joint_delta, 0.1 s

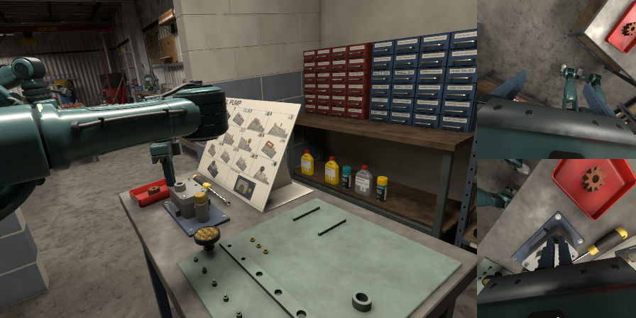R joints 87 18 -92 88 -93 88 123, 472 -29 81, 0 0 -100, 79 61 0, 9. L joints 99 77 -79 125 104 -105 50, 336 319 214, 0 0 -100, 0 -100 0, 110. Torso joints 410. Base. Camera 11 -631 376, 75 57 -33, 58 -81 -10

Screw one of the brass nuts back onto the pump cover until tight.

R496499504499496504719515 B500500500
